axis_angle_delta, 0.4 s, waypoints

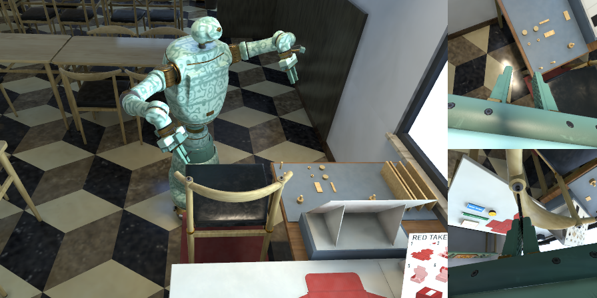R 606 -510 1158, 56 16 -81, -29 96 -1, 5. L 518 245 1225, 49 13 -86, 27 -96 1, 32. Base. Camera 1343 -1022 1976, -55 53 -65, 66 75 5

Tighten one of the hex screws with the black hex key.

right position: 0.3 0.2 -0.3; rotation: 0.08 -0.04 -1.00 5.0; gripper: 0.0
left position: 0.0 0.0 0.0
base: 0.0 0.0 0.0
